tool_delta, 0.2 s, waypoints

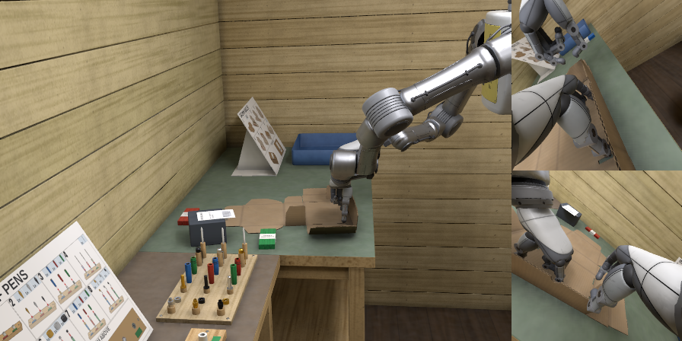R 277 619 2025, -21 98 1, -98 -21 2, 10, tips 17 32 121, 18 69 122, 7 47 79, -11 44 70. L 260 705 1911, 0 100 2, -2 2 -100, 68, tips 9 8 133, 17 -106 136, 6 -47 80, -11 -43 72. Base. Camera 720, -1 27 96, 100 5 0

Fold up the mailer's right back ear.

R500501501500500500499t500502500i500498500m500500501r500500501 L502502509497501500485t500499501i502508501m500500500r500500500 B500499500
